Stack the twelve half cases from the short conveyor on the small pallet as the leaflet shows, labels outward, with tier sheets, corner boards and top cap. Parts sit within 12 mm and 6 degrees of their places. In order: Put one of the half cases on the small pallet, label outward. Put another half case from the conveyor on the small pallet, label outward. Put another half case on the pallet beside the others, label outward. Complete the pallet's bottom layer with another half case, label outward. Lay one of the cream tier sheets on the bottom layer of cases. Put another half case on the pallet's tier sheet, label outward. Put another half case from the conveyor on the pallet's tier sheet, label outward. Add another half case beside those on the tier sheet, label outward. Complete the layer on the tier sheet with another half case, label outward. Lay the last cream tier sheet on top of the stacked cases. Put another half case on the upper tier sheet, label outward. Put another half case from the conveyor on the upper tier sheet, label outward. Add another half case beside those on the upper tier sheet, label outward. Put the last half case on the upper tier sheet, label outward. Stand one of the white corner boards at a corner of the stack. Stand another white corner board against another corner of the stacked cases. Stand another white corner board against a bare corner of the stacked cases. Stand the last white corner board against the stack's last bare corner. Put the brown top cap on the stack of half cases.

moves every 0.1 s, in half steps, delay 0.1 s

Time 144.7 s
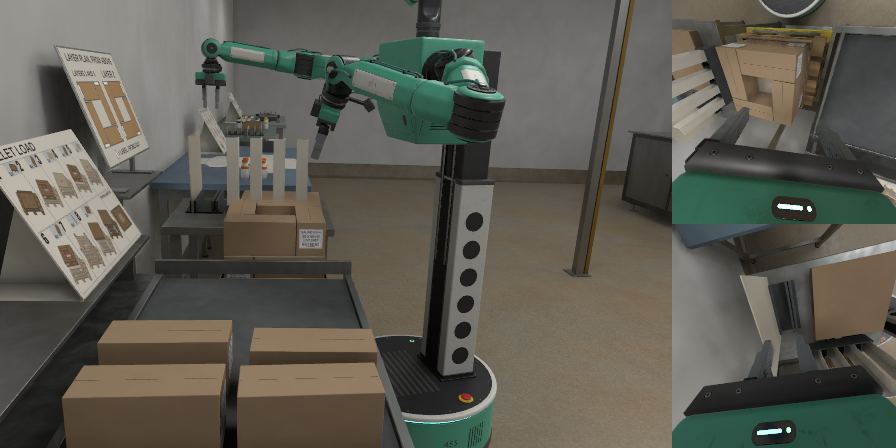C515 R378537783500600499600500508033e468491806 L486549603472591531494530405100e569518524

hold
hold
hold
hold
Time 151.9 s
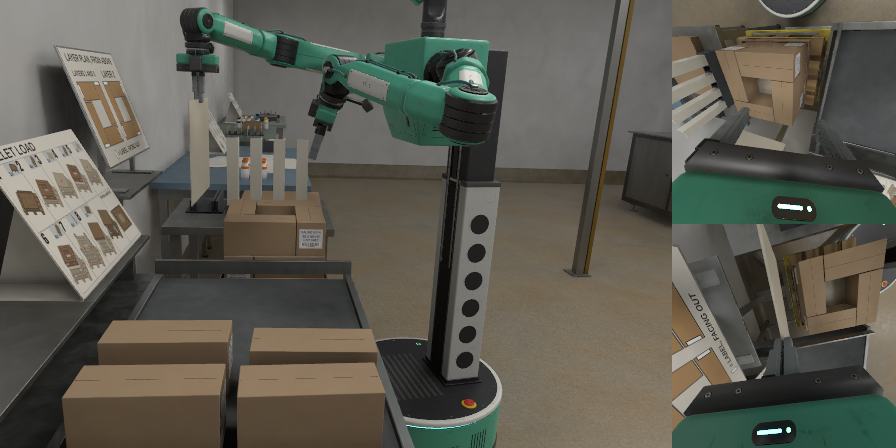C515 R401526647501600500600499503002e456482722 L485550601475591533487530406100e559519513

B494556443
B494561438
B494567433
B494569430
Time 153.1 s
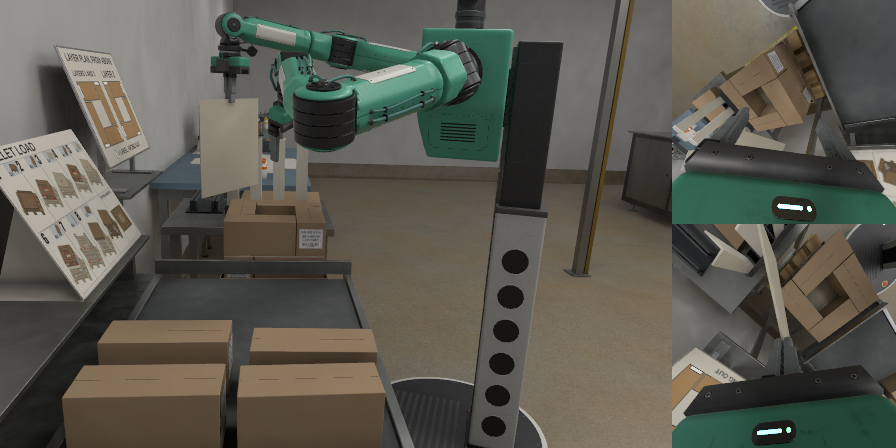C515 R419526668501600500587499451002e506482705 L468550586495591541441531426100e487519474

B497524476
B498513487
hold
hold
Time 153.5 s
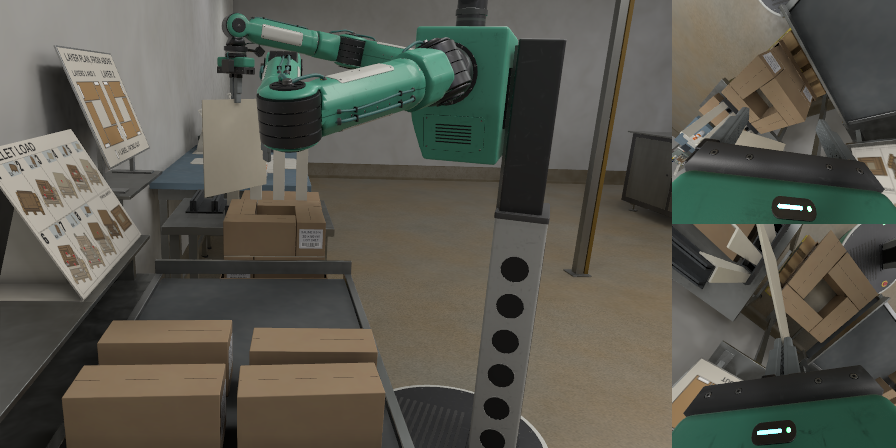C515 R422526669501600500584499446002e510482703 L466550584498591542436531429100e480519473

hold
hold
hold
R512500498500498504500 L503498499
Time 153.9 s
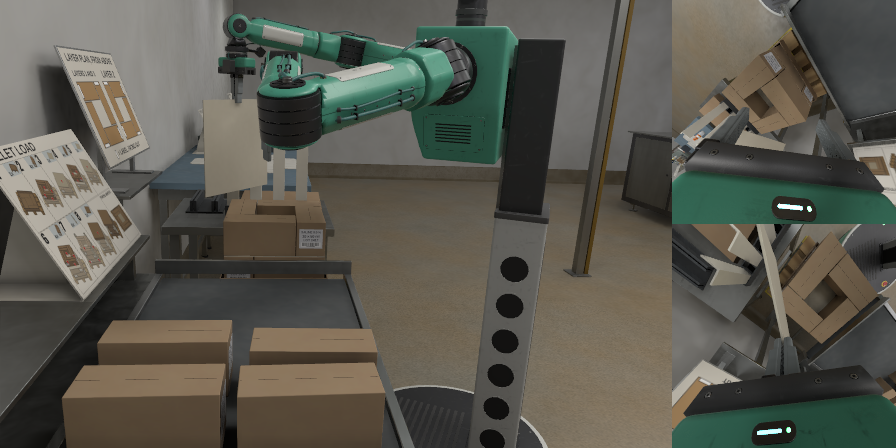C515 R422526670501600500584499446002e510482702 L466550585498591541436530429100e480519472

R522504500503498510500
R537508499504494517500
R549510496506492524500
R559514491505490530500
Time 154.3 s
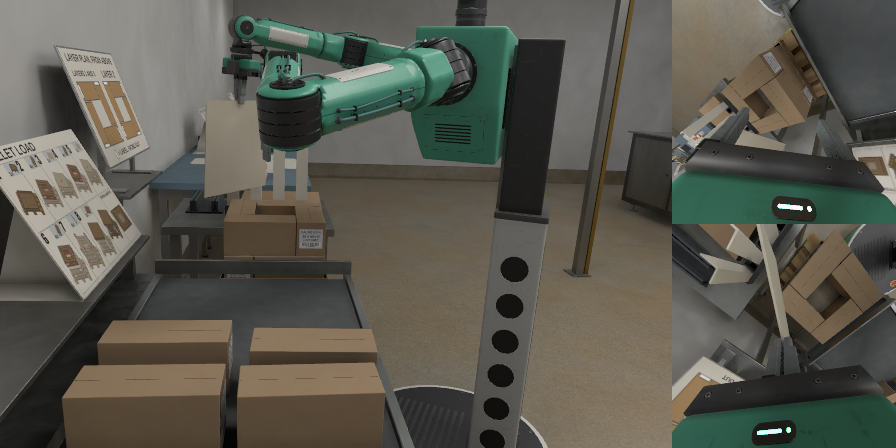C515 R426527669494600502585506448002e513482709 L466550585498591542436531429100e480519472

R568516486506488533500
R572518486508488535500e559506568
R572516486509488536500
R572514486508486535500
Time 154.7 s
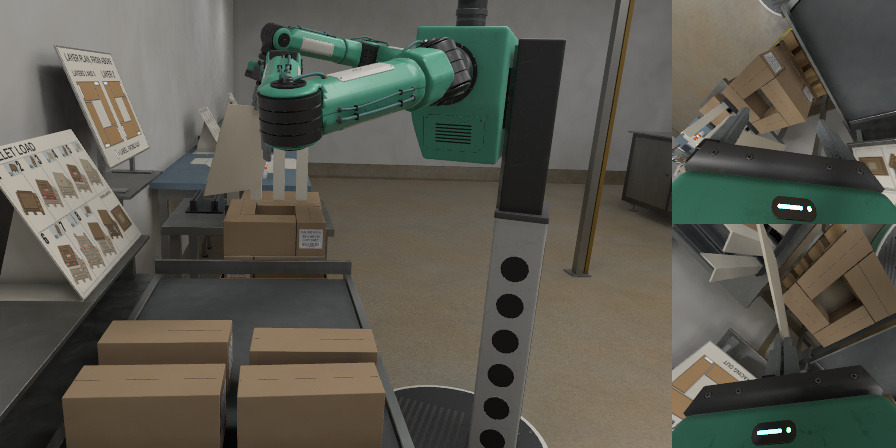C515 R439531667469595506584530456002e526484725 L466550585498591542436531429100e481519472

R571518485508486533500
R568522486509488536500
R563526486509488536500
R560536485508486535500
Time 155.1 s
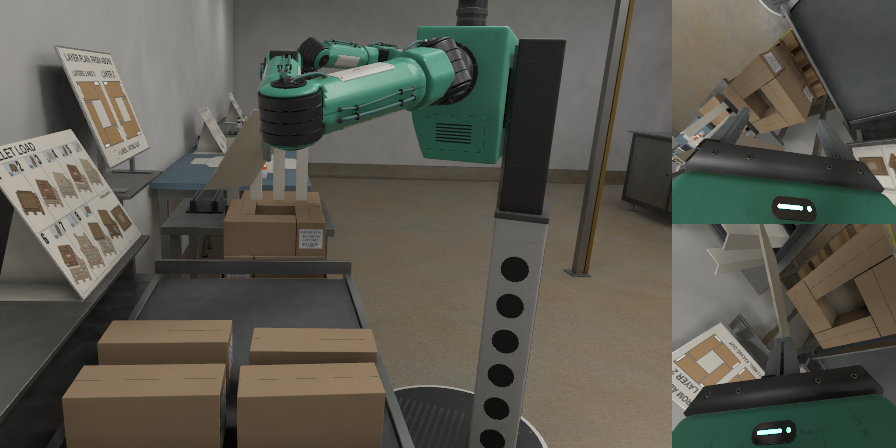C515 R453535664444583508577555466002e537487736 L466550585498591541436531429100e481518472

R553544485508486535500
R551550486509488536500e523554518
R547550484509488536500e519558512 Le497500501
R548550482509488536500
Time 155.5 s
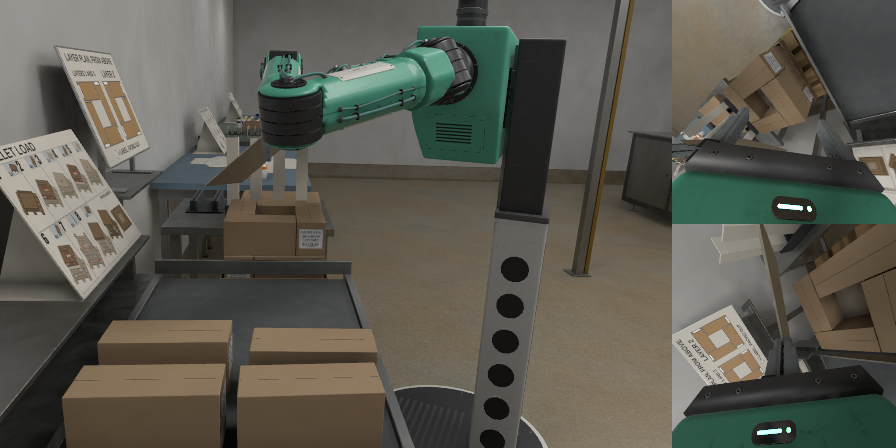C515 R466545660422562506560577478002e545500742 L466549585498591541436530429100e480518472

R548550482509488536500
R549550485509488538500
R552550484509486538500
R552550484509486538500e533576498
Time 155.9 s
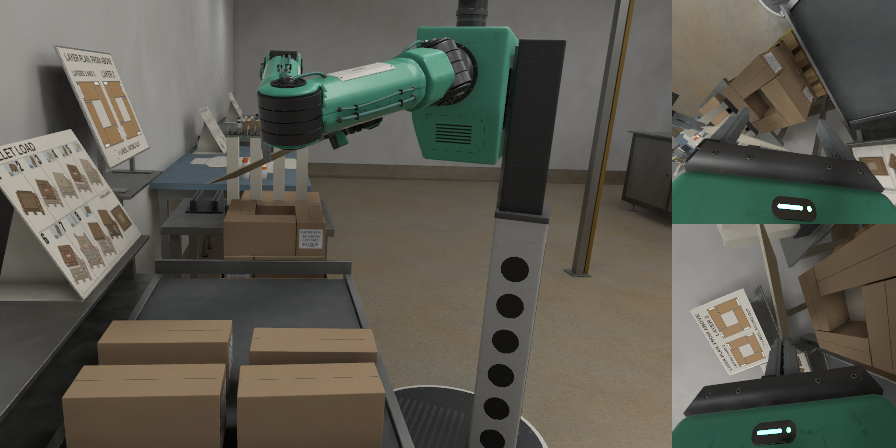C515 R475555657409542502542590487002e549512743 L466550585498591541436530429100e480518472

R550548483509488538500
R550550481509488536500
R548552482510488534500
R540558486508490529500e520556487
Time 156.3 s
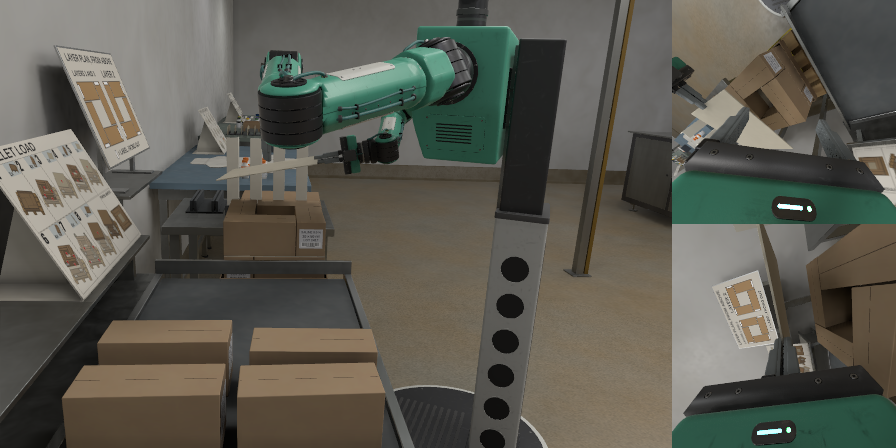C515 R487567652401514494514599497002e558532742 L466550585498591541436530429100e480518472

R530564490505494521500e508548484
R520572493503496514500e503544482
R510576497e499540480
R503570499e497532481
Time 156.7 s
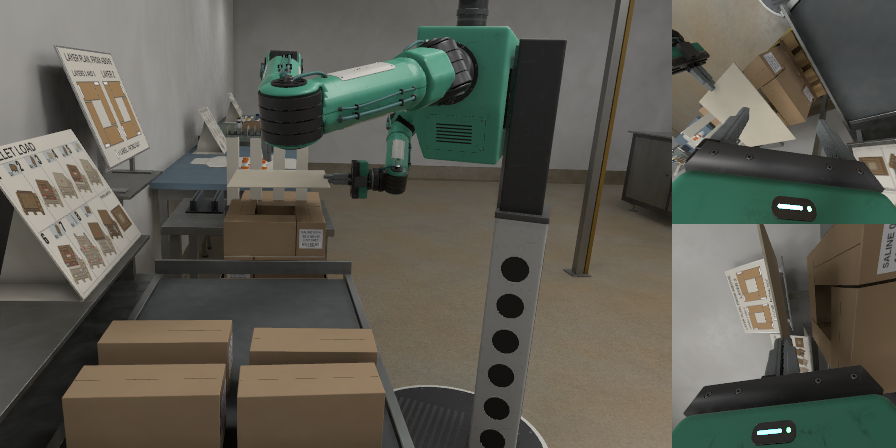C515 R492580650400501490501600500002e559540739 L466550585498591541436530429100e480518472

R502562501e496528483
R502544501
R502526501
R502512501
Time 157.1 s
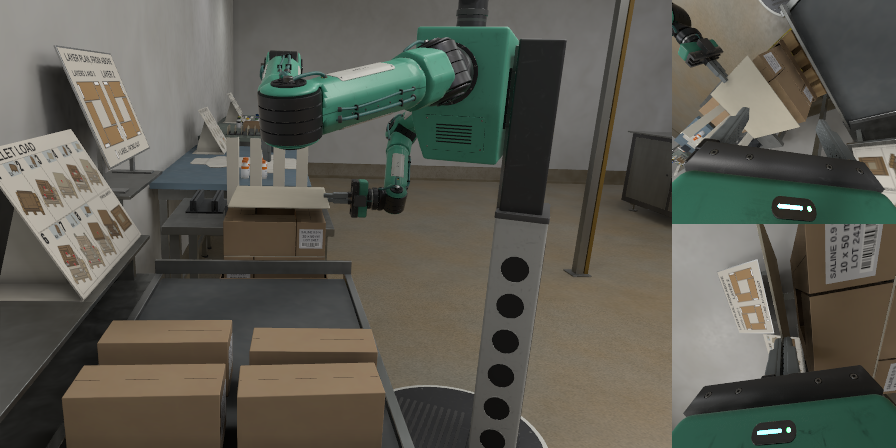C515 R492593650400500490500600501002e559546736 L466550585498591541436530429100e480518472

hold
hold
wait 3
R500498500
hold
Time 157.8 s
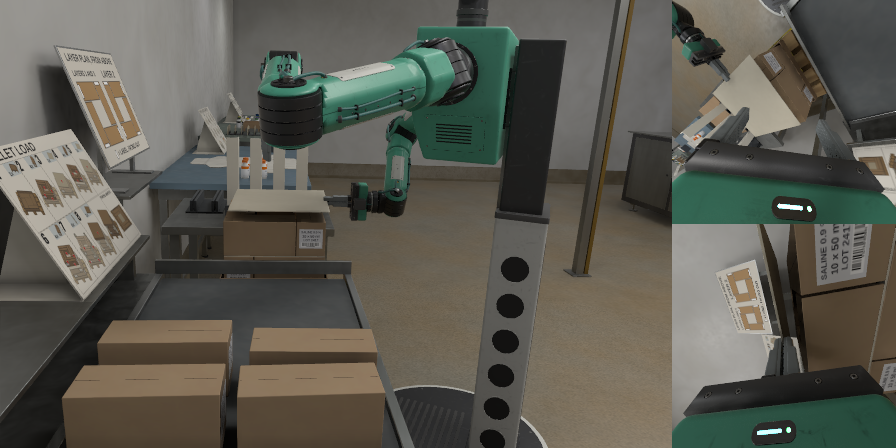C515 R492595650400501490501600501002e559547735 L466550585498591541436530429100e480518472

hold
hold
R504504500499498502500
R506510500
R508518501499498502500
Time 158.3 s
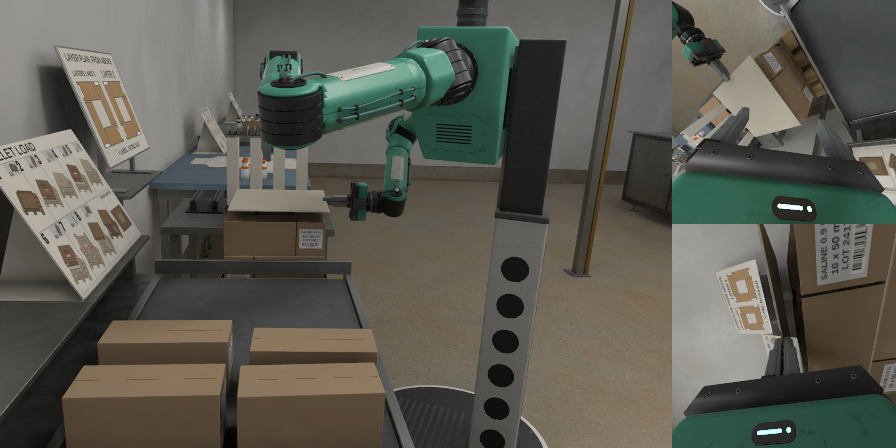C515 R492595650401500489500600500002e559547735 L466550585498591541436530429100e480518472

R509522499499498502500e512516496
R507524498499498502500e519520495
R506522500e521520495
R504516500
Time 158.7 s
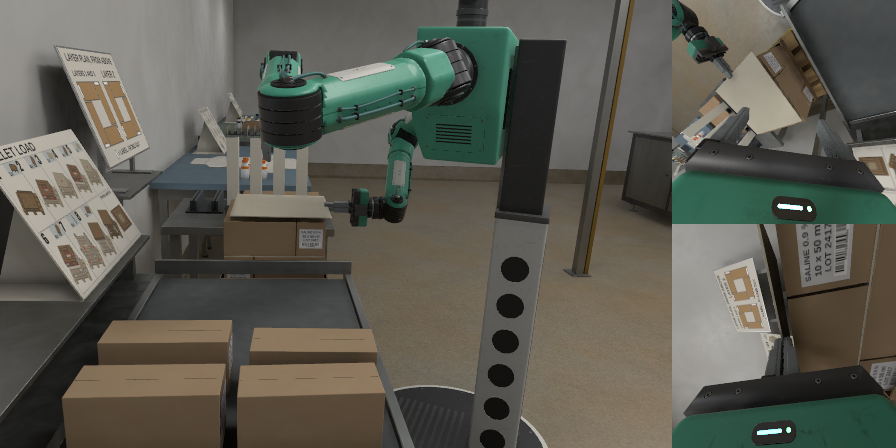C515 R493600650401499488499600500002e561550734 L466550585498591541436530429100e480518472

R502510501500500500516
hold
hold
hold
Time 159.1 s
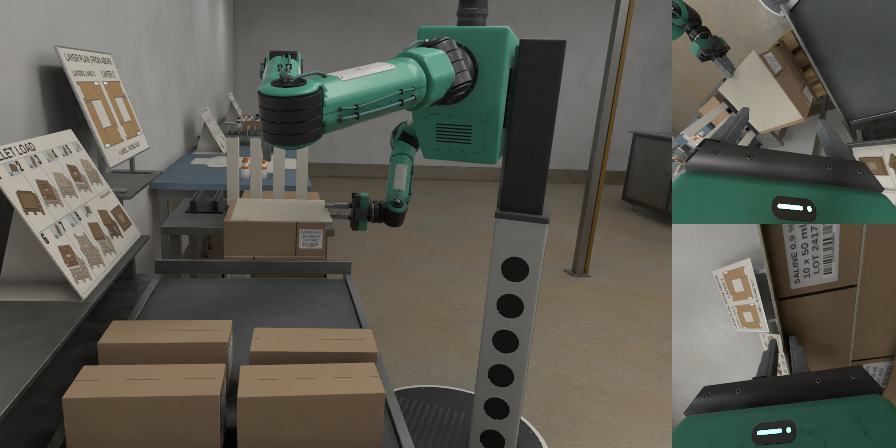C515 R493602650401499488499600500018e563552734 L466550585498591541436530429100e480518472

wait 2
R513498501
R523498503
R526498504
R525496503500500500482
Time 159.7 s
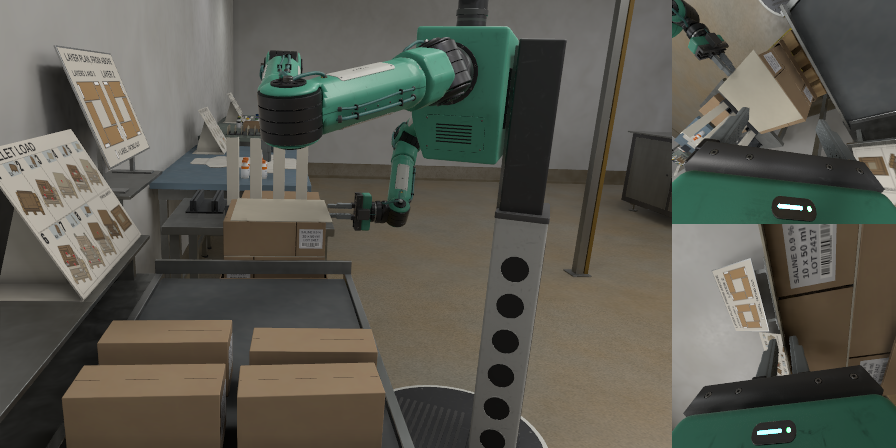C515 R497602651401499488499600500018e565552735 L466550585498591541436530429100e480518472

R517496500
hold
R498498499
R494496500
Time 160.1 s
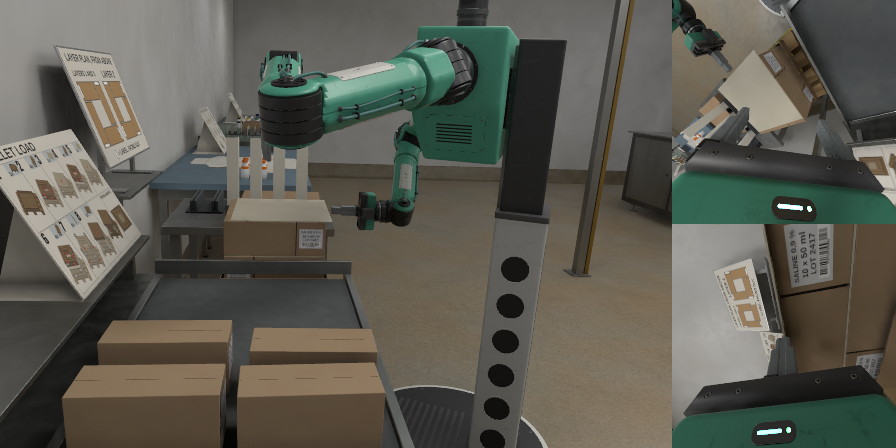C515 R499602651401500488500600500000e566552735 L466550585498591541436530429100e480518472

R487496499
R483498500
R479498498
R479498498e481496495
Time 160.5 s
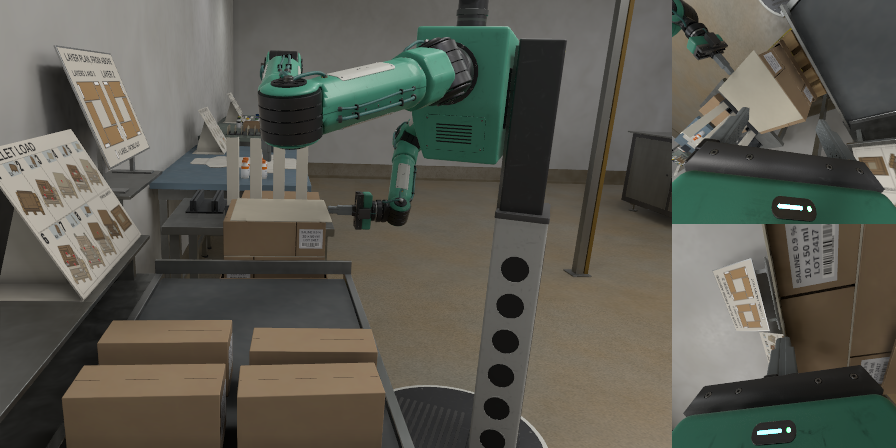C515 R495601651401500488500600500000e565552735 L466550585498591541436530429100e480518472

R484498498
R488498497
hold
hold
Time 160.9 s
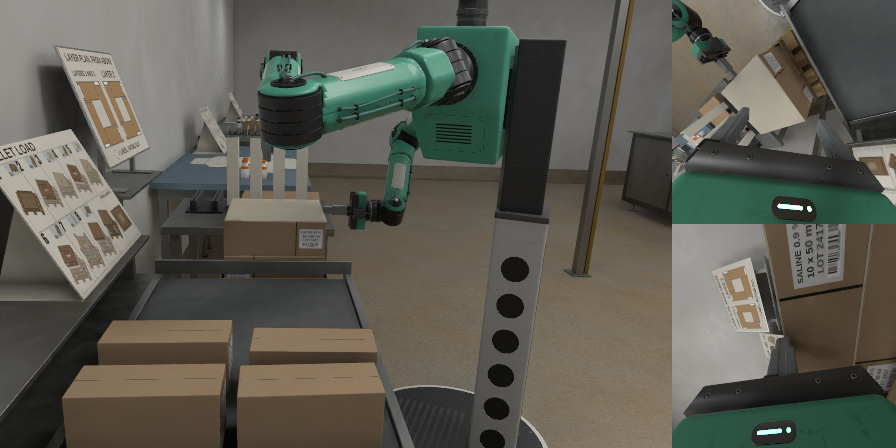C515 R492601650401499488499600500000e562552734 L466550585498591541436530429100e480518472

hold
L505504487498498499500
R506500500 L508510469496496499500
R508498501 L512518442495492496500
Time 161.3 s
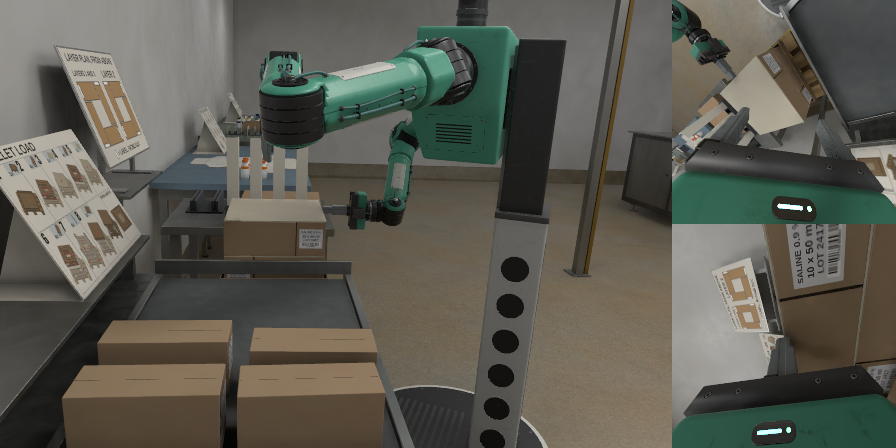C515 R492601650401500488500600500000e562552734 L466550583498591541437530428100e481518472

R513498501 L515526418493488495500
R515498500 L519534393492484493500
R517498500 L523540378490482492500
R518498503 L523542371488482493500
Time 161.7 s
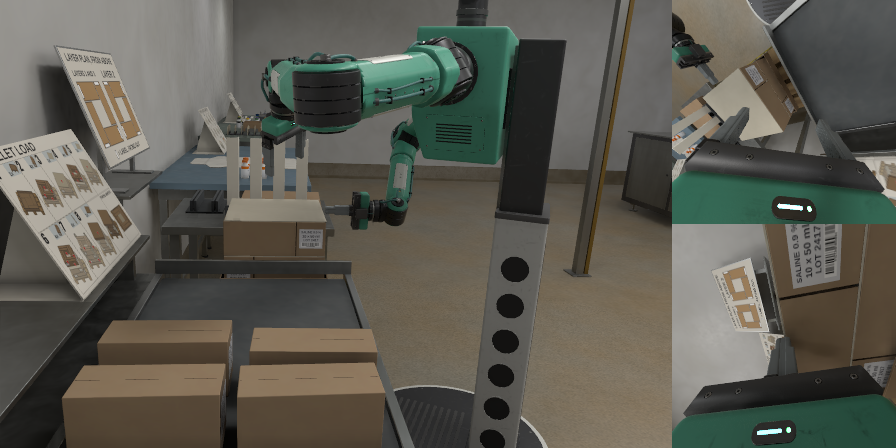C515 R495601650401500488500600500000e564552734 L469558561498594535447529420100e501506454

R522498504 L523542371488480493500
R526500506 L522542373488480493500
R529500507 L525542372488480493500
R535498510e514496508 L527542371488480493500e587418487
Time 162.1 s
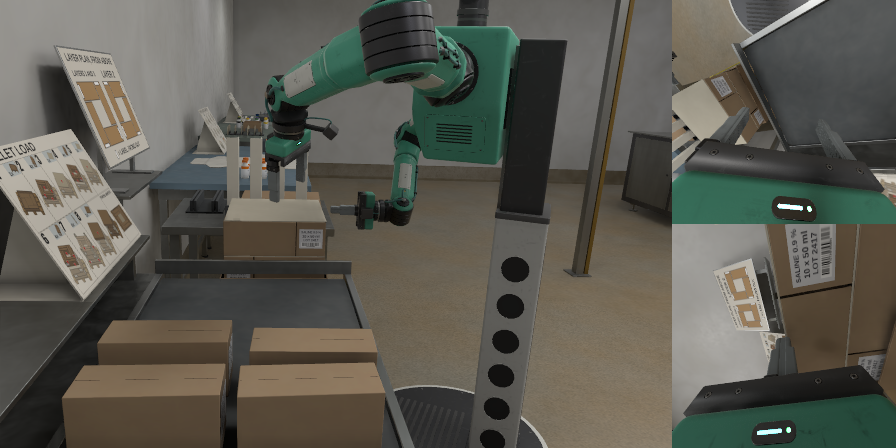C515 R499601651401500488500600500000e566552735 L473566537498596528459524412100e519491446

R539496511498500499533e520494510 L529542372488480493500e578428494
R540496514e538498513 L531542372487480495500e566436500
R544496515e552502514 L531542372487480495500e555442507
R543494517e548498515 L532540375487480495500e546452509
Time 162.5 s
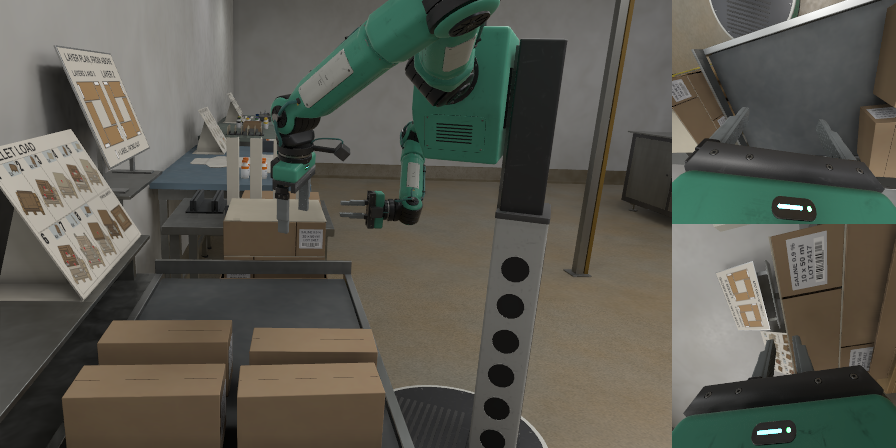C515 R506601653401500488500600499033e572551738 L479575509499598519473518405100e536474444

R542494519e537492515 L531540372487480495500e538460508
R540496518 L531540372488480497500e531470508
R536496517e541492512 L532542371488478497500
R532496517e549494511 L532542375488478497500
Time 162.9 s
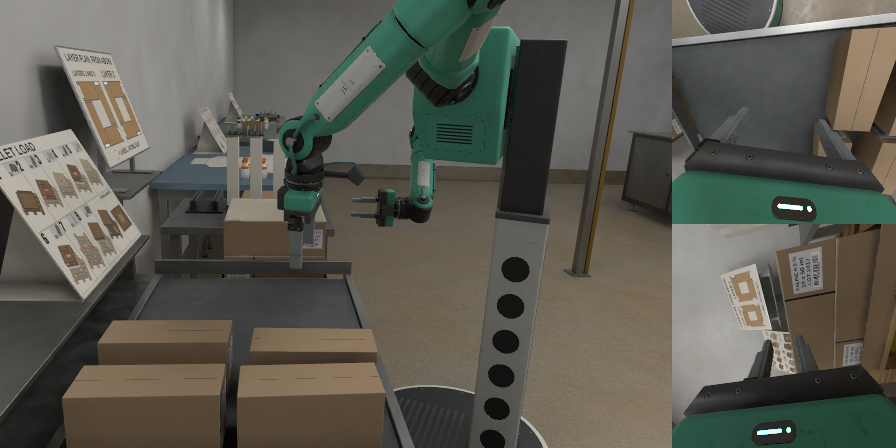C515 R515600657401500488500600499033e580550741 L486584482500599511488511401100e545465446

R530494516501500503500e541492510 L532540375486480497500
R525494512 L529534389487482499500
R520496510 L522530407489486500500
R514498508 L515522435492490499500
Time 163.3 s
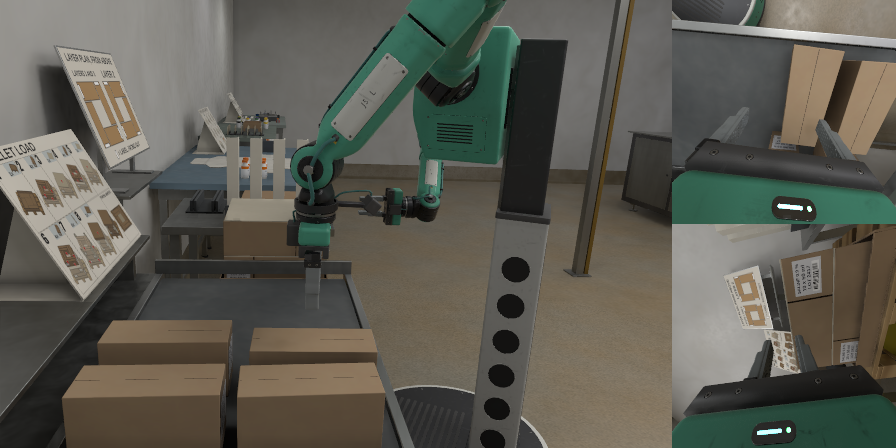C515 R521599660401499488499600500033e589548743 L493593454500600502503502400100e547463446

R510500506 L512512459496492499500
R507500503 L508504480
R506498502
L502496501497500501500
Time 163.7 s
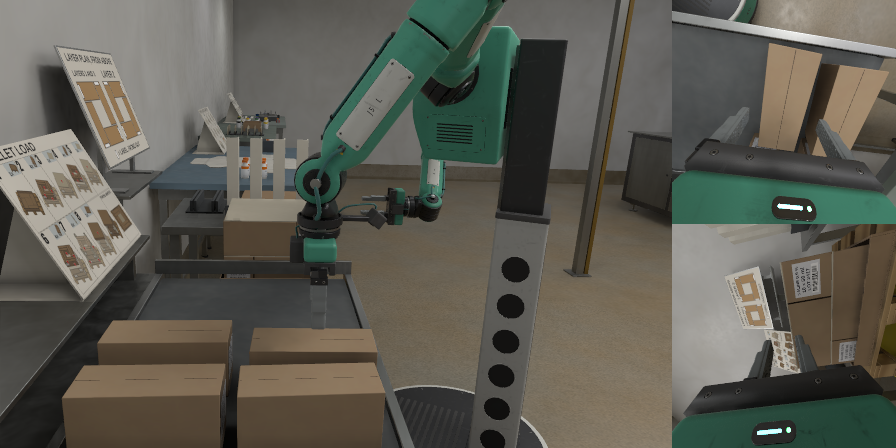C515 R522599661401499488499600500033e590547743 L494595449501600500507500400100e547464446

L502496501
hold
L502500501
L502512501
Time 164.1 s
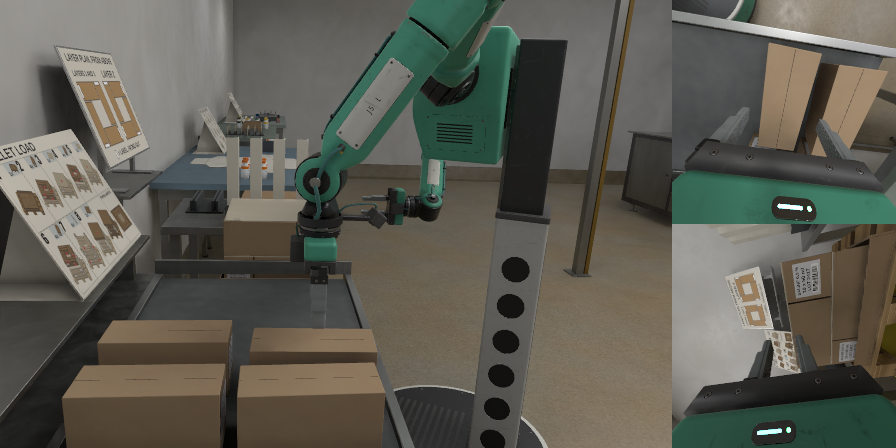C515 R522599661401499488499600500033e590547743 L494595449500600499507499400100e546464446

L500526500
L498546499
L497560501
L500564500
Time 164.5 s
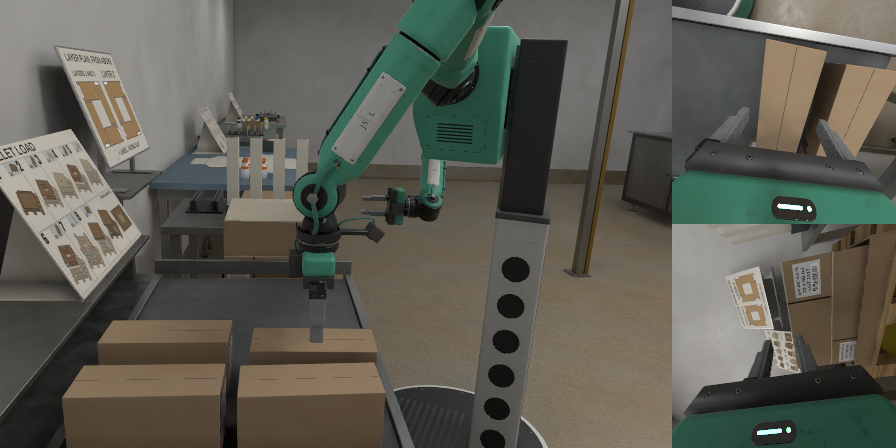C515 R522599661401499488499600500033e590547743 L493605449501600499507499400100e540470445

L502558501
L502542501
L502526501
L504510501
